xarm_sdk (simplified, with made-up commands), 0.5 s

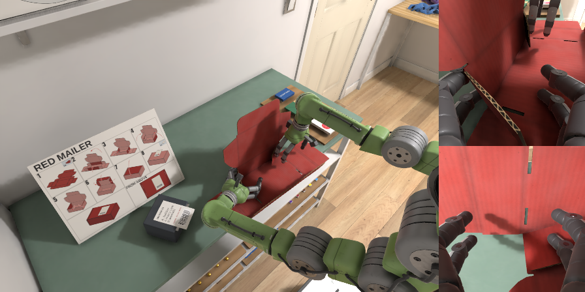R 558 -132 844, 9 -1 -100, 3 100 0, 100, tips 18 -58 147, 18 58 147, -18 58 146, -18 -58 146. L 575 90 834, 30 -89 -33, -95 -29 -10, 73, tips 19 44 147, 18 -45 146, -18 -44 146, -18 44 146. Base. Camera 149 587 1703, 52 -44 -73, -64 -77 0
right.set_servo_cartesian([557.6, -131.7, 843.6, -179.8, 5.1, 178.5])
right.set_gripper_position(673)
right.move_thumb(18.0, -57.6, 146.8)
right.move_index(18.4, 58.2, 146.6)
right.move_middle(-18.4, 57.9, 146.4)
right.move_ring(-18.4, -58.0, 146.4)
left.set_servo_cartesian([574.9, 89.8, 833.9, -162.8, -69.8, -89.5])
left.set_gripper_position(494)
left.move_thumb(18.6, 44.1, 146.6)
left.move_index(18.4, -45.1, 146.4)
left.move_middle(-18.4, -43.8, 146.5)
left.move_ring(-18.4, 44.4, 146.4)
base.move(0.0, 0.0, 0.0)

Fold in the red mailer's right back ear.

right.set_servo_cartesian([564.7, -130.5, 841.2, -179.8, 5.0, 178.5])
right.set_gripper_position(674)
right.move_thumb(18.4, -58.1, 146.3)
right.move_index(18.4, 57.8, 146.4)
right.move_middle(-18.4, 59.9, 146.3)
right.move_ring(-18.4, -57.4, 146.7)
left.set_servo_cartesian([571.7, 89.8, 818.1, -158.4, -68.2, -93.7])
left.set_gripper_position(392)
left.move_thumb(18.3, 44.4, 146.6)
left.move_index(18.4, -38.5, 146.5)
left.move_middle(-18.4, -43.3, 146.0)
left.move_ring(-18.4, 34.4, 146.4)
